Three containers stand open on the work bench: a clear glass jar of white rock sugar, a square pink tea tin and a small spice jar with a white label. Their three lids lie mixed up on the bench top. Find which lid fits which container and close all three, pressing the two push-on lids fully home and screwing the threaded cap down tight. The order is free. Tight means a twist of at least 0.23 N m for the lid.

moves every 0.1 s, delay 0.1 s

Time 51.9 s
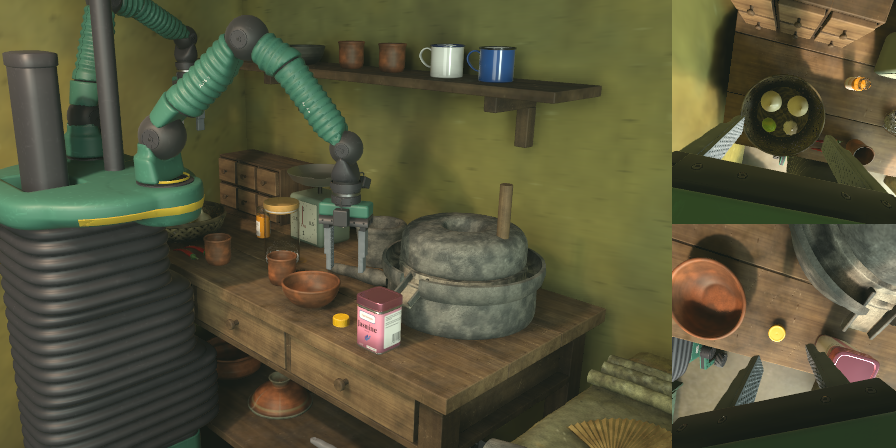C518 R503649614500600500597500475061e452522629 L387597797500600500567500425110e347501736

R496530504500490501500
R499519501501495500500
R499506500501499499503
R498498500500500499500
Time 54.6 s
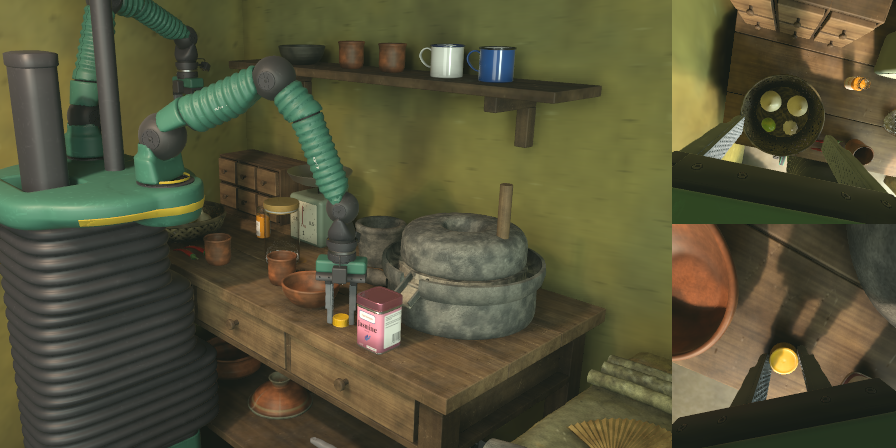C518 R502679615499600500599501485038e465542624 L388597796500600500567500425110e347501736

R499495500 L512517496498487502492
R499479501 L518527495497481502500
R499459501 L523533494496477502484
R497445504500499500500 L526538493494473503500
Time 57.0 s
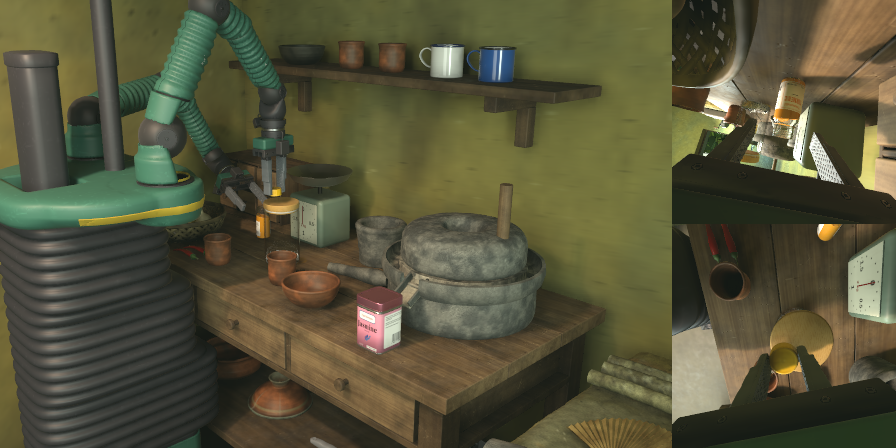C518 R456626717500600499562501579038e428507667 L438656781557544431577500563076e371564789

R473491556501482501500
R473492556501482500500
R473493556501483500500 L500498499
R473495556501482500500
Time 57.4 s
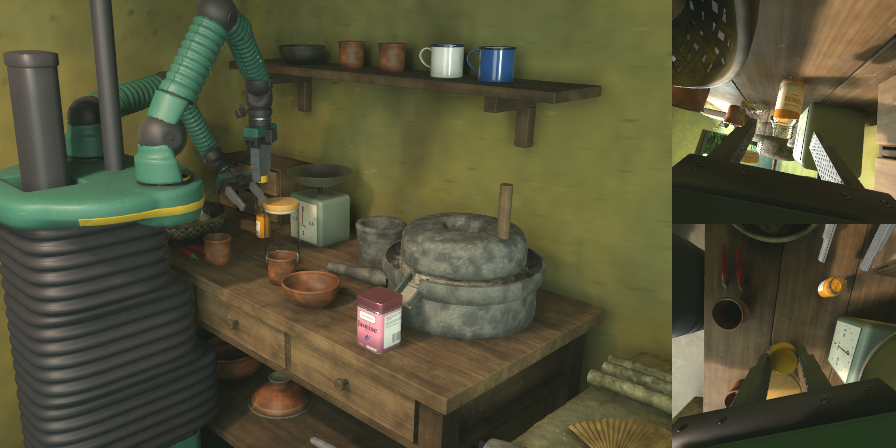C518 R445623741500600499539501592038e431513680 L438656781557544431577500563076e371564789

R473497556501482500500
R473500556501481500500
R474506554501481500500
R479521543501482500500
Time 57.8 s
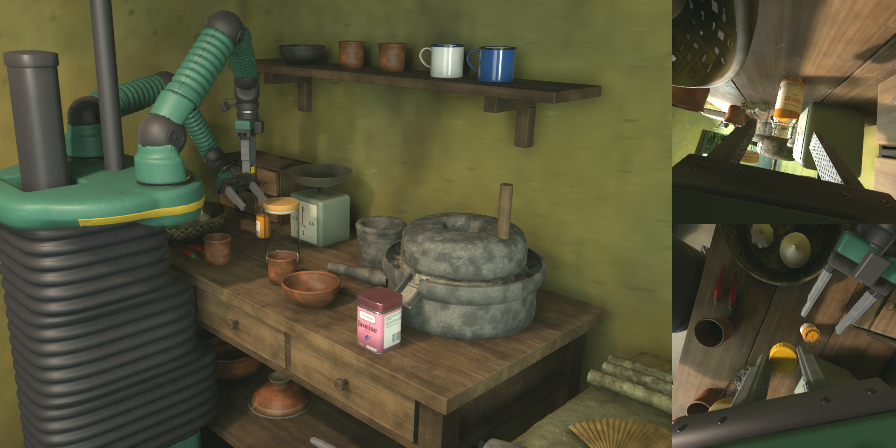C518 R434623766499600499512501599038e431525697 L438656781557544431577500563076e371564789

R486536529502484500500
R494541514502489500500
R499536503502493500500
R501521498
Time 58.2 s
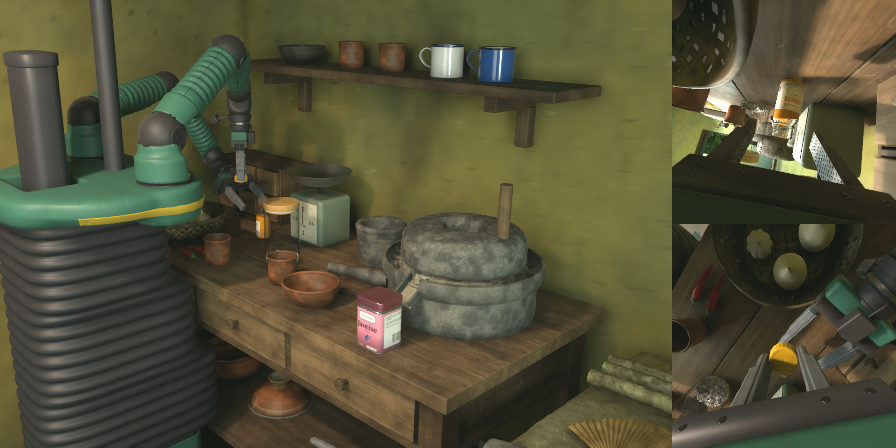C518 R429638777500600499493501600038e432537707 L438656781557544431577500563076e371564789

hold
hold
hold
hold
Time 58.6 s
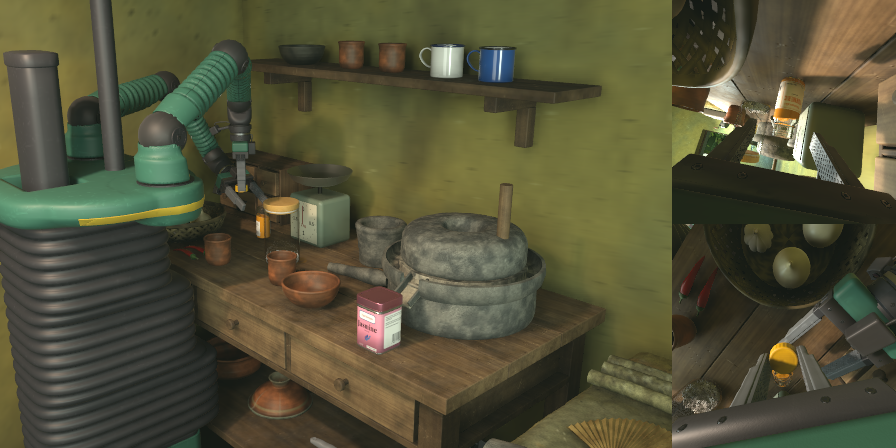C518 R429641777500600500491500600038e432537707 L438656781557544431577500563076e371564789

hold
R501499498
R501499497 L501499498
hold
R501498498 L500498498
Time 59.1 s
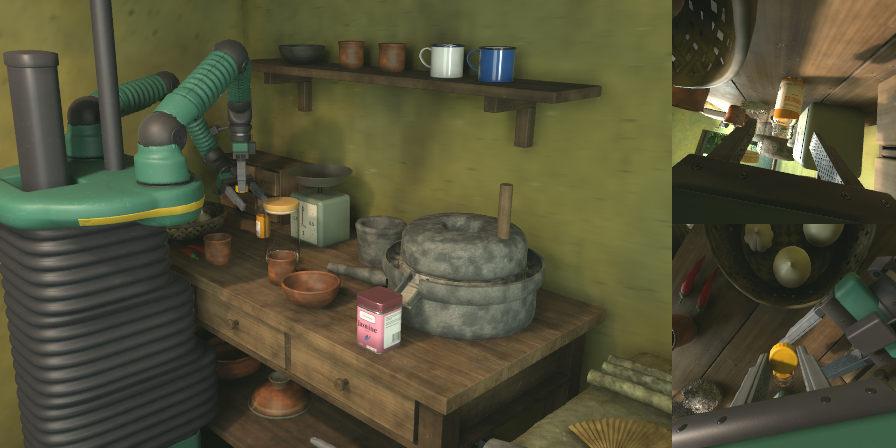C518 R429642777500600500491500600038e432537706 L439656781557544431577500563076e371564789

hold
hold
L506508492
L513517485
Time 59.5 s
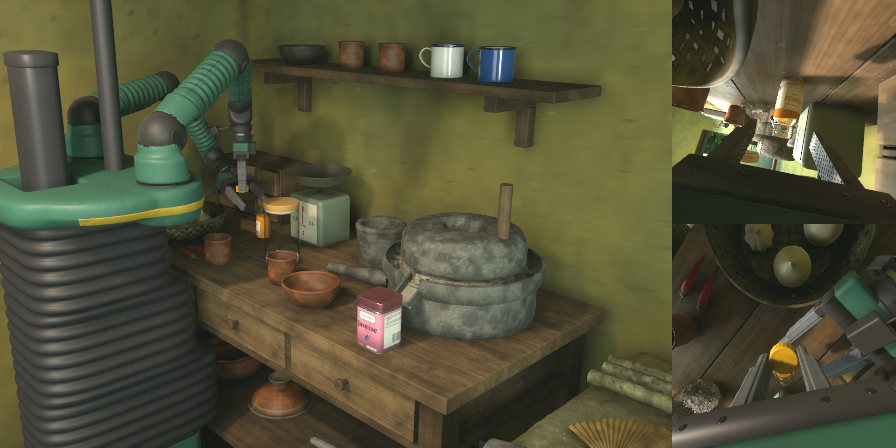C518 R429641777500600500491500600038e432537706 L439657780557544431577500563076e372565789

L515520482
L513519483
L512517484e512517495
L510515486
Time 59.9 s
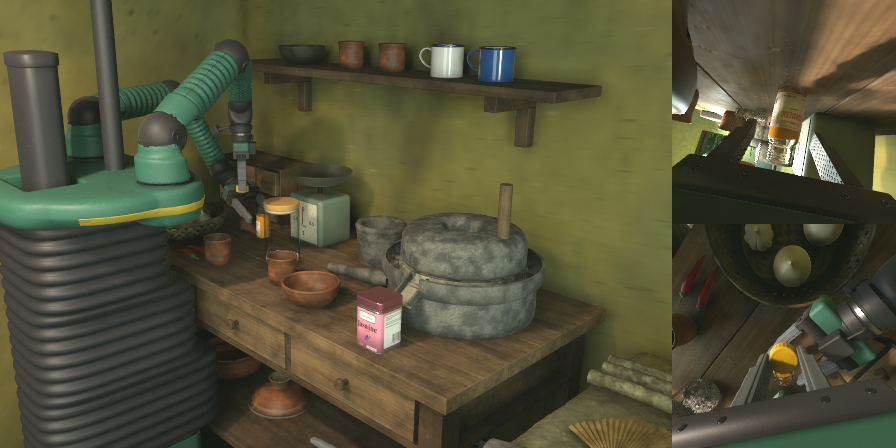C518 R429642777500600500491500600038e432537706 L445666773557544430577500563076e376572787

L506508490
hold
hold
L500498499500500500460
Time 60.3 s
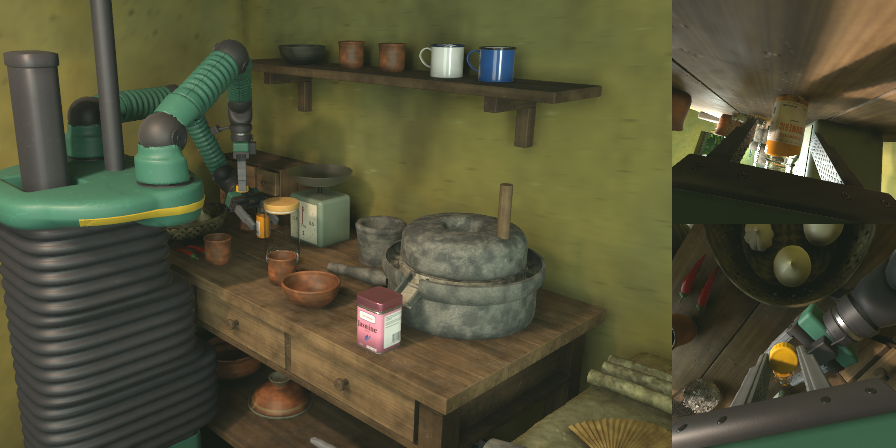C518 R429641777500600500491500600038e432537706 L447668771557544431577500563076e377573786

L500499499500500500460
L500499499500500500460
L500498499500500500460
L500498499500500500460
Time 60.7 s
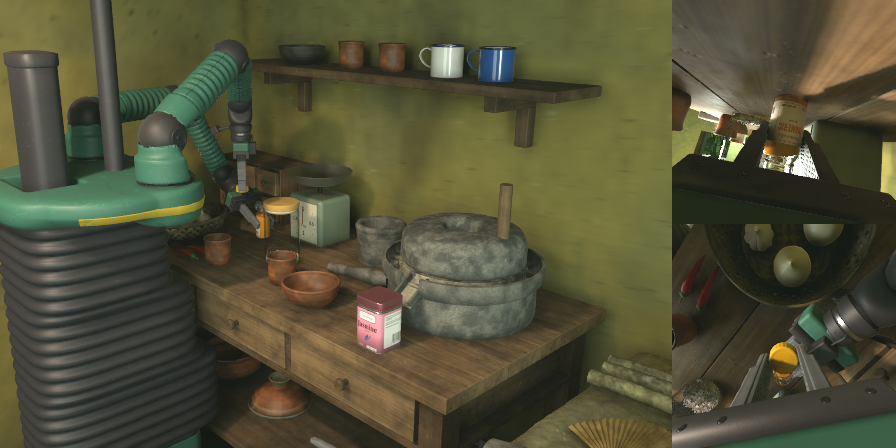C518 R429642777500600500491500600038e432537706 L447668771557544430577500563042e377574786

L500498499500500500490
L500498499500500500490
L500498499500500500490
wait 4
R518504496
R536510494500499499500
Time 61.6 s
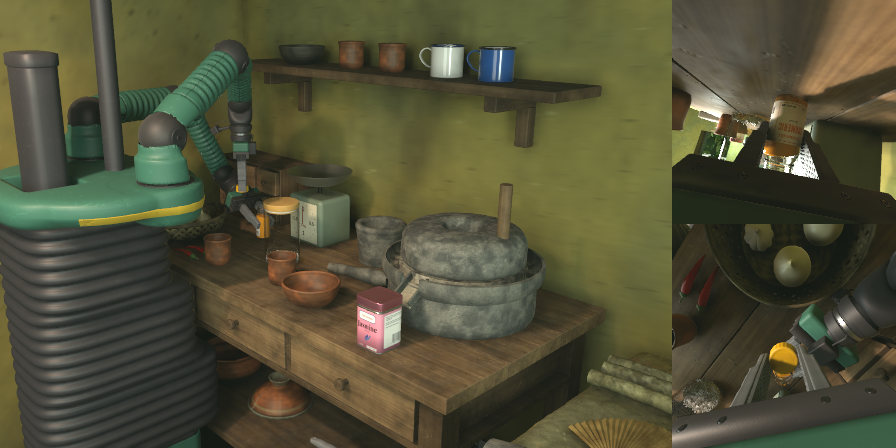C518 R430642777500600500491500600038e433538706 L447668771557544430577500563042e377574786

R540515494 L500498498
R532519494500500500500
R518520496
R506518498501498499500 L499498499
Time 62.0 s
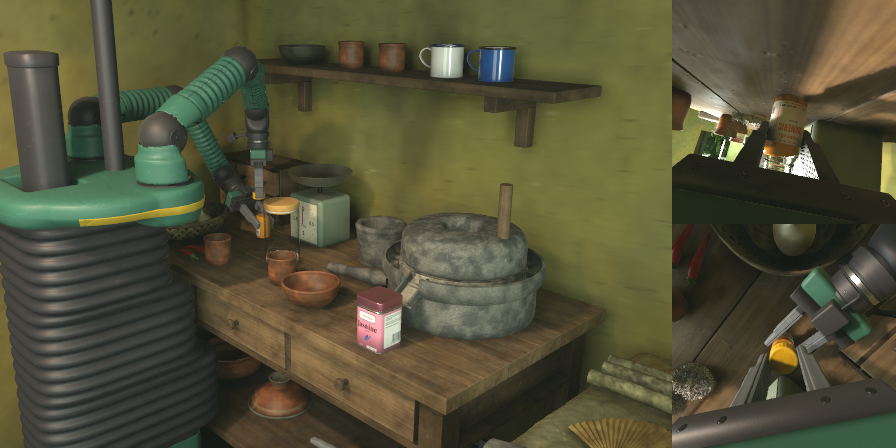C518 R445649774500600499490501600038e439544706 L447668771557544430577500563042e377574786

R500513499501489499500
R498507499500478500500
R499503499500466500500
R500504499500457500500
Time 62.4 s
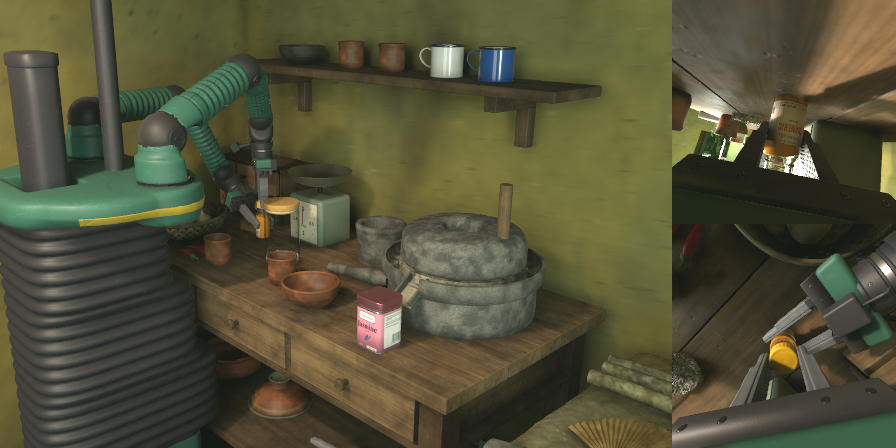C518 R445654775500600499469501595038e441547707 L447668771557544430577500563042e377574786

R501504498501452500500 L500498499500500500500
R501504499501455500500
R501499499501472500500
R500498498500489500500
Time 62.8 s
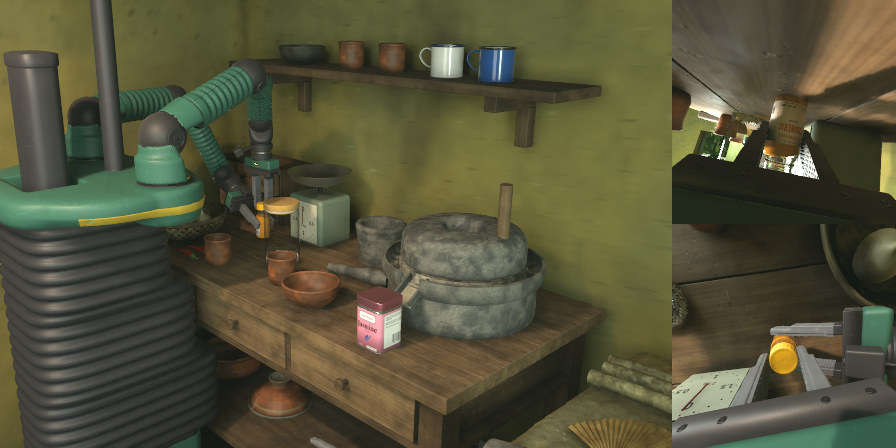C518 R445655775500600500418500558038e444549705 L447668771557544430577500563042e377574786

L499498498
R500498499
R500498499
hold
R500502498
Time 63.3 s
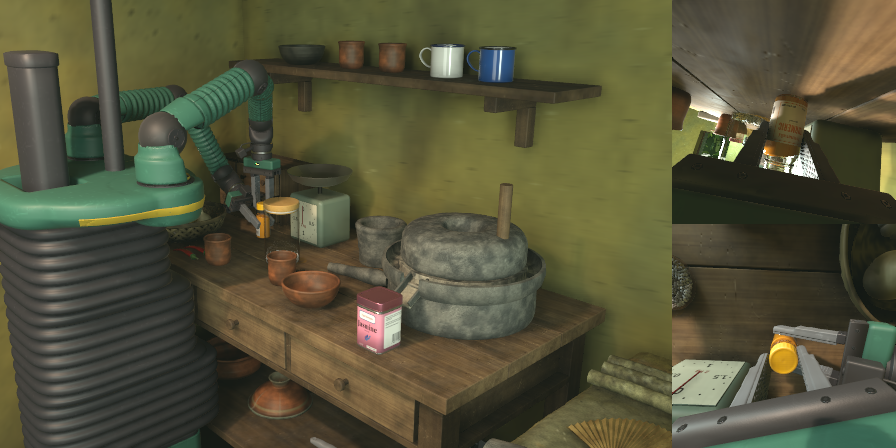C518 R445655775500600500416500554038e444549705 L447668771557544430577500564042e377574786

R500505498500504500500
R501504498500522500500
R501501499500542500500
R501501499500553499500
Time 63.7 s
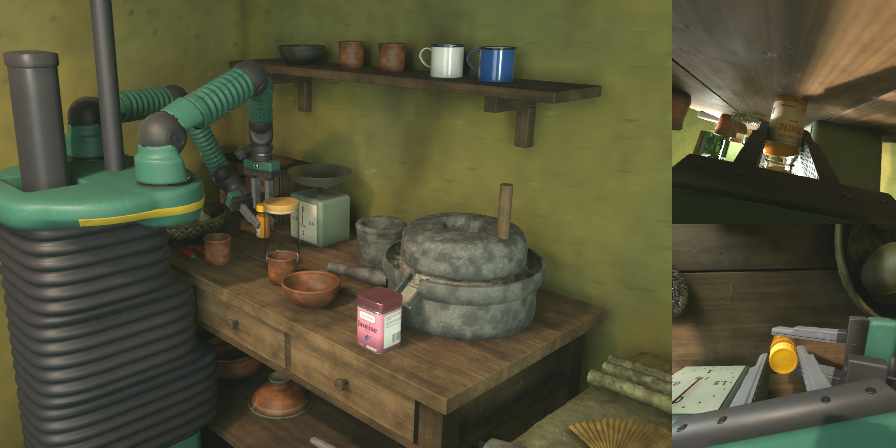C518 R445657774499600500429500570038e443549706 L447668771557544431577500564042e377574786

R501501499500555499500
R501501499500556499500
R501501498500556499500
R501501498501555499500
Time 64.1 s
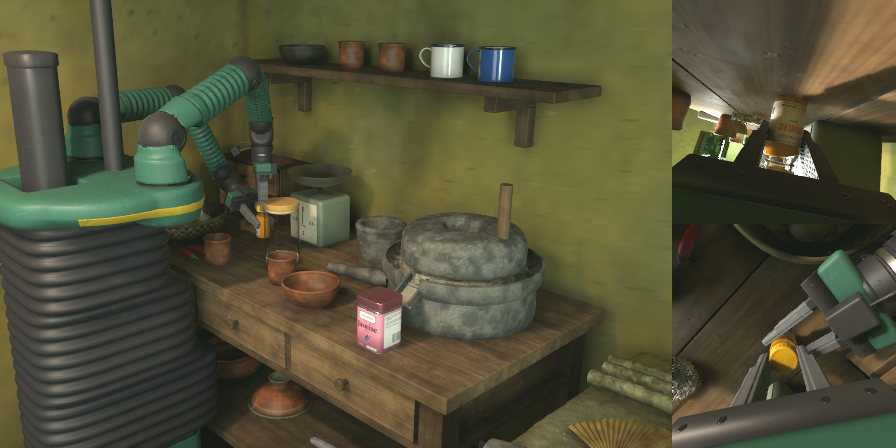C518 R445657774500600499501501600038e438547708 L447668771557544430577500564042e377574786

R501501498501555499500
R501501499500556499500
R501501499500556499500
R501501499500555499500
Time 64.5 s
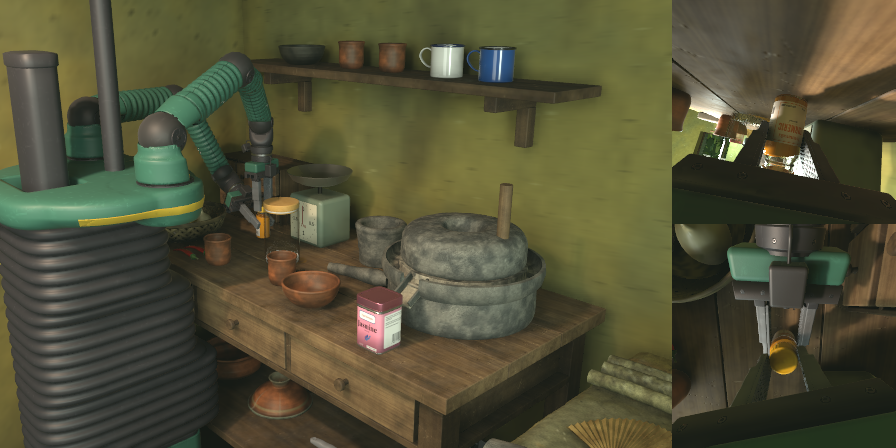C518 R445657774499600499572501569038e433545710 L447668771557544431577500564042e377574786

R501501499500555499500
R501501499500556499500
R500501499500556499500
R500501499500555498500
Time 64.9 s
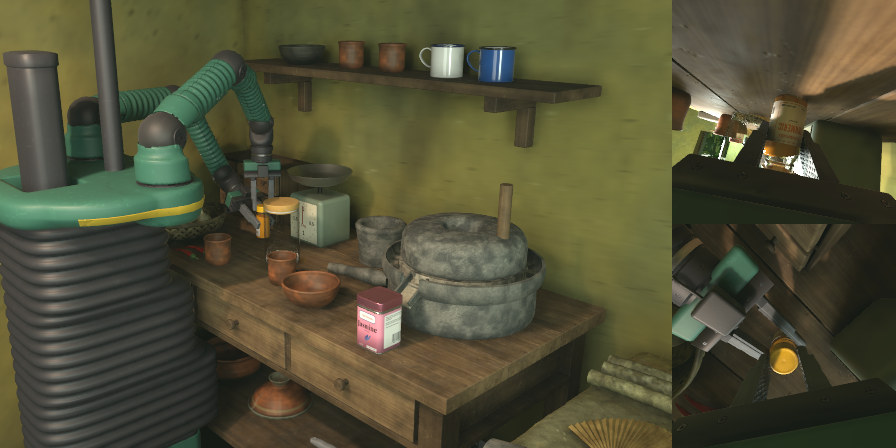C518 R444657774499600499600501496038e428543712 L447668771557544431577500564042e377574786

R501501499500555498500
R501501499500556499500e490502505
R501501499500556499500e497502502
R501501499500555499500e500503501
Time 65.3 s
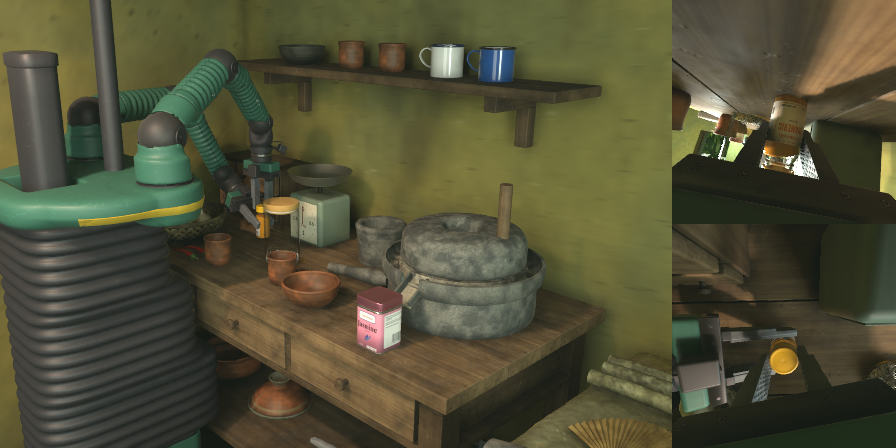C518 R444657774499600499567500426038e424543714 L447668771557543430577500564042e377574786

R501501499500555499500e500503501
R501501499500556499500e499503502
R501501499500556499500e499503502
R501501499500556499500e500504502
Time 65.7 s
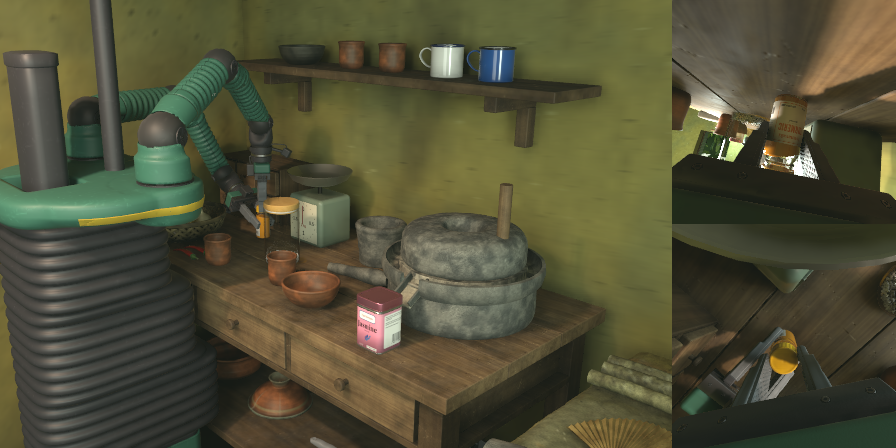C518 R444657774499600500494500400038e424543714 L447668771557543430577500564042e377574786

R501501499500552499500e501504501
R501501499500534499500
hold
hold
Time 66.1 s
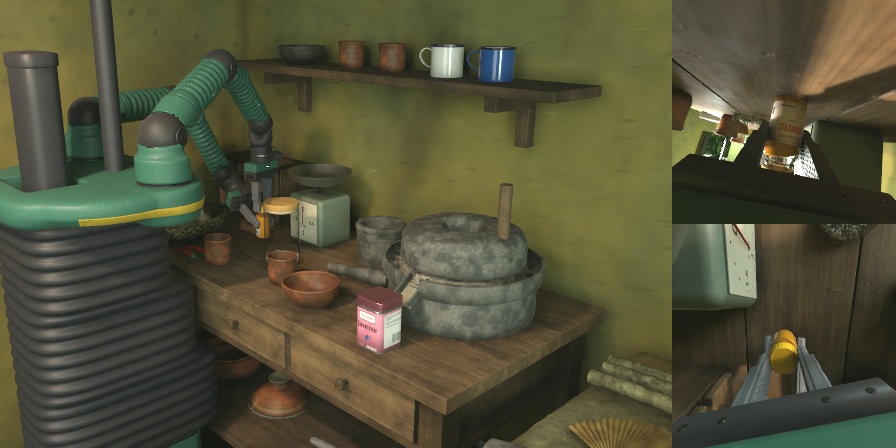C518 R444657775500600500440500420038e424543714 L447668771556544430578501563042e378574786

hold
R502499498500502500522
R502498498 L500498499500499500535
hold
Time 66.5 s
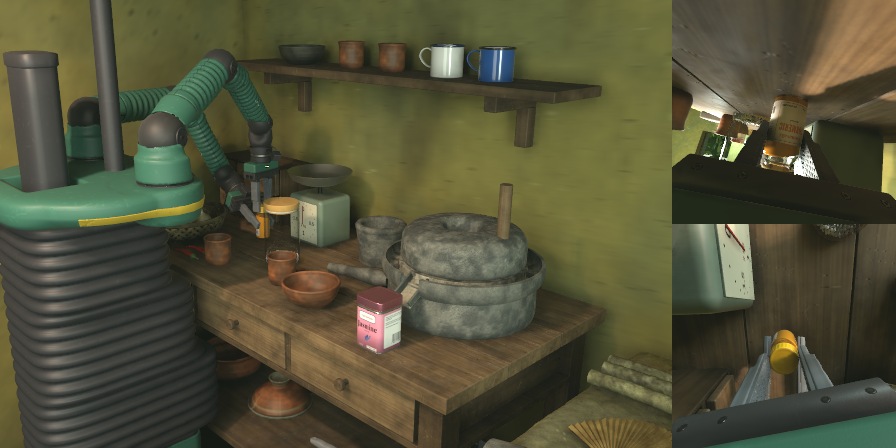C518 R445657774500600500439500420055e424543714 L447668771556544430578501563047e378574786

hold
R499498499
hold
hold
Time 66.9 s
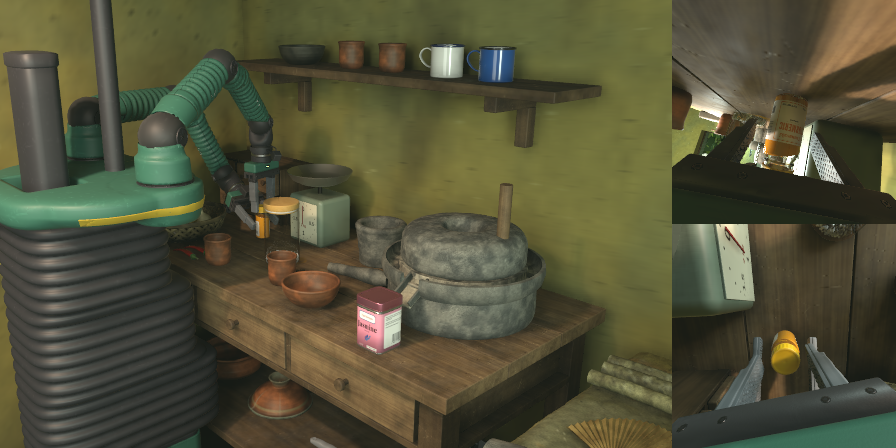C518 R445657775500600500439500421060e424543714 L447668771557544430577501563076e377574786

R500496498
R500482498
R500466499 L498497500
R499455499 L493488507
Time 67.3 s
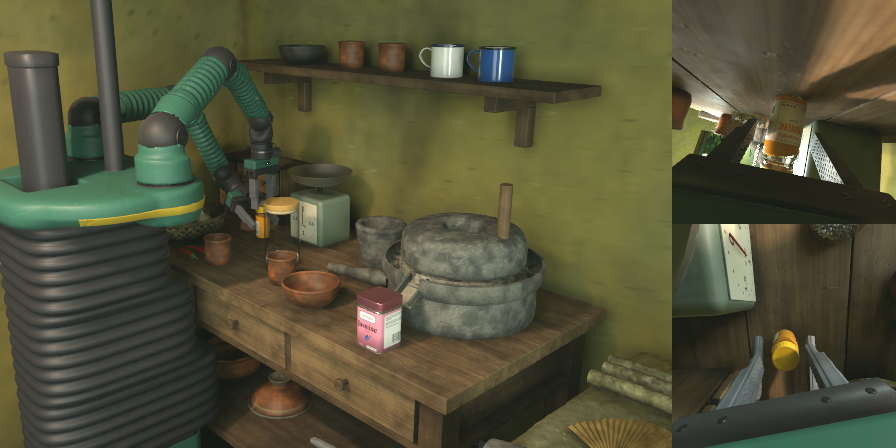C518 R445650775500600500439500421060e423539712 L447668771557544430577501563076e377574786

R499453498 L486478514
R499458498 L482470519
R500468499 L481466520
R500481499 L484462517
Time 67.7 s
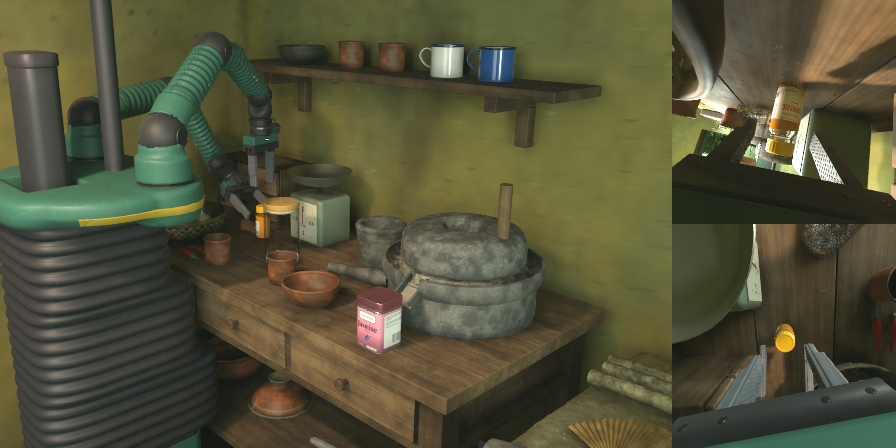C518 R445634775500600500439500421060e421531707 L440657779557544431577500564076e372565788

L488461513500500500500
L492465509
L495471505
L497483501
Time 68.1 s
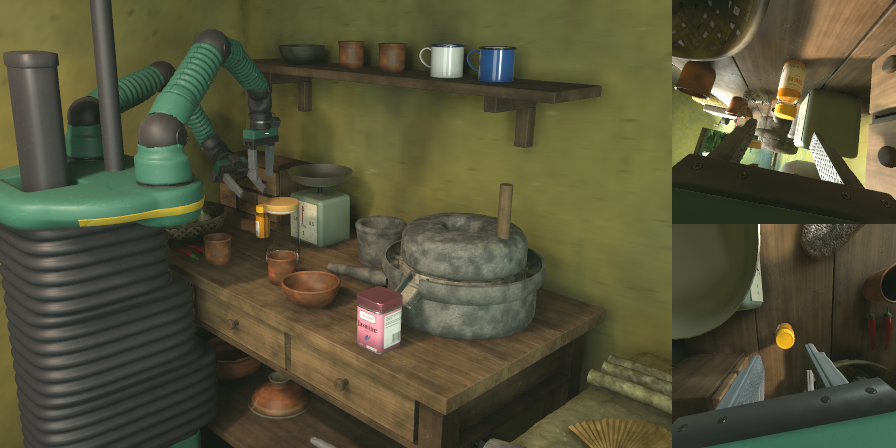C518 R445632775500600500439500421060e421531707 L436643784557544431577500564076e369554787

hold
hold
hold
hold
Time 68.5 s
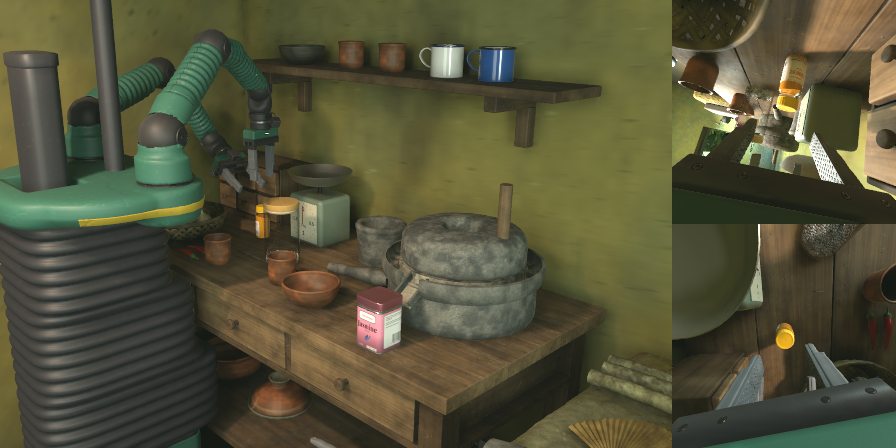C518 R445632775500600500439500421060e421531707 L436642784557544431577500564076e368553787

hold
hold
L500498499
hold
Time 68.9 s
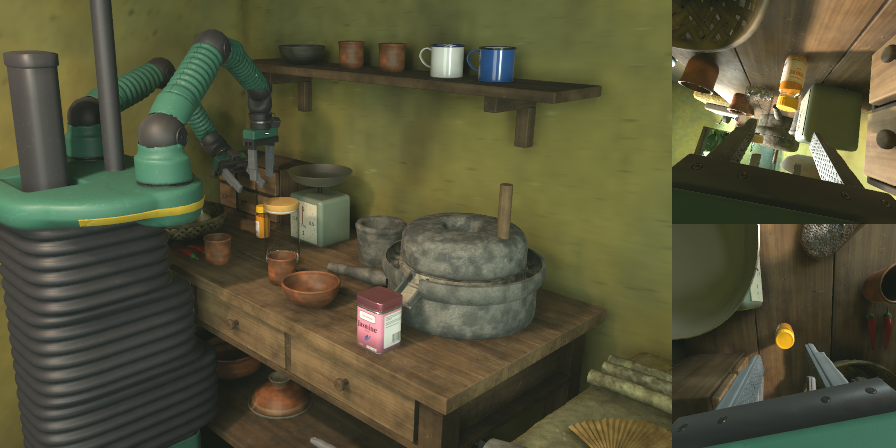C518 R445632775500600500439500421060e421531707 L436642784557544431577500564076e368553787

hold
hold
hold
hold
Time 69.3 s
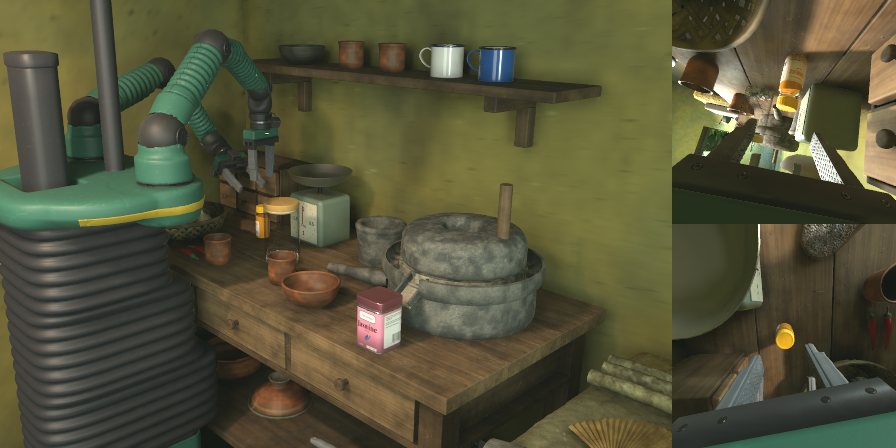C518 R445632775500600500439500421060e421531707 L436642784557544431577500564076e368553787

done
